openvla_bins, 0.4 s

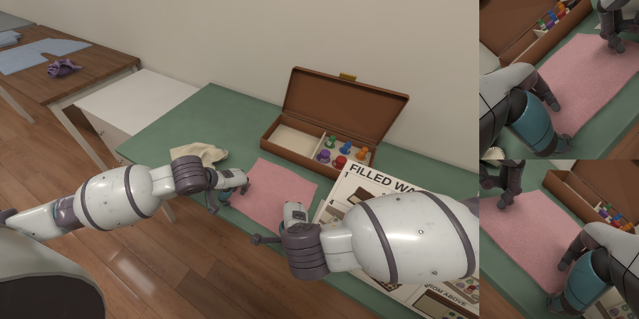R 148 221 638, 2 62 78, 31 -75 58, 28, tips 21 24 154, 22 90 155, 9 54 93. L -15 132 712, 4 62 78, -77 52 -37, 28, tips 21 -24 153, 22 -90 155, 8 -54 93. Base. Head 22 49. Camera 650, 0 -65 -76

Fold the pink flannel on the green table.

129 126 132 128 128 128 37 128 133 128 128 123 128 128 128 128 131 126 130 128 128 128 41 128 124 128 128 132 128 128 128 128 128 128 128 128 128
